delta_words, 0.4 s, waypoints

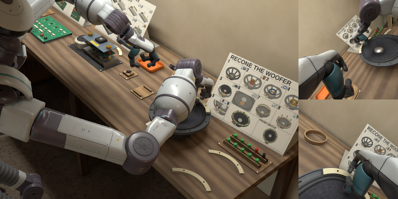R 263 1064 1400, 1 100 -4, 78 2 63, 4, tips 24 40 134, 27 72 135, 9 56 78. L 4 964 1519, 0 100 0, -98 0 -18, 15, tips 24 -33 133, 26 -84 135, 8 -54 93. Base. Camera 1172, 2 60 80, 100 -3 0

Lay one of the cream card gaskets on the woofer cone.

R left 2 away 3 ccw 2 close 4t500505498i501495498m500500500 L right 0 open 1t500500500i500500500m500500500 B500500500
